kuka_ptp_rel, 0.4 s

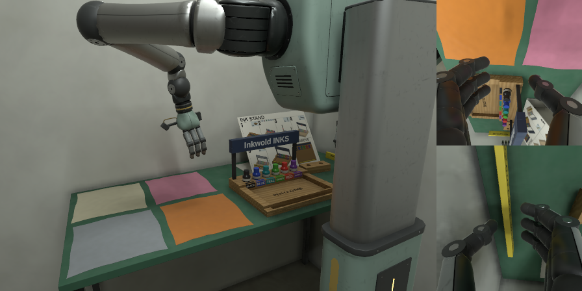R joints 86 69 -120 75 -59 0 10, 462 -598 96, -1 -12 -99, 2 99 -12, 31, tips 0 -25 145, 23 24 147, 0 24 147, -23 24 147. L joints 102 54 -117 119 -63 3 -28, 445 224 214, 0 -17 -99, 100 -2 0, 54, tips 0 37 145, 23 -35 147, 0 -35 146, -23 -35 146. Torso joints 859. Base. Camera -478 554 490, 88 -41 -26, -43 -90 -3

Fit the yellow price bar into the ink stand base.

R: PTP_REL {A1 -1.02, A2 -0.42, A3 -0.07, A4 -0.93, A5 1.02, A6 0.33, A7 -0.25}
R: GRIP(31.6)
L: GRIP(53.6)
